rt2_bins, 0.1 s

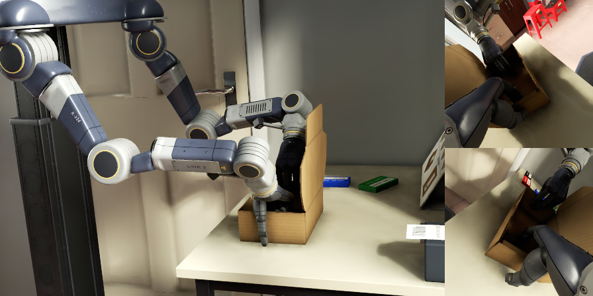R 527 23 16, 2 3 -100, -16 99 3, 75, tips 15 3 124, 24 92 125, 6 93 125, -10 40 67, -23 39 60. L 481 216 47, 0 1 -100, -24 97 1, 14, tips 16 -33 124, 23 -61 125, 6 -62 125, -10 -43 64, -21 -39 56. Base. Camera 1126 -1114 498, -52 83 -21, 85 51 -7

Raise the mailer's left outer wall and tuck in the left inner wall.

0 128 128 128 128 128 128 42 128 128 128 128 128 128 128 128 128 128 128 128 128 128 128 128 128 126 124 128 128 254 127 130 129 128 128 128 128 128 128 128 128 128 128 128 128 128 128 128
